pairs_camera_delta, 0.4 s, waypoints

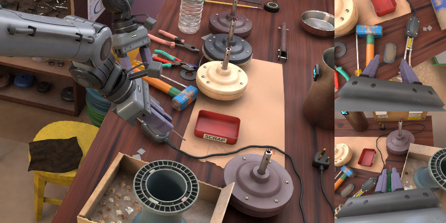R -6 25 898, 64 53 56, 9 67 -74, 13. L -75 -105 1167, 26 91 32, -73 40 -55, 58. Camera 782, 9 -74 -66

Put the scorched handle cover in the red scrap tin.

R: position x=+0 y=+0 z=+0 grip=-12 | L: position x=+22 y=+53 z=+10
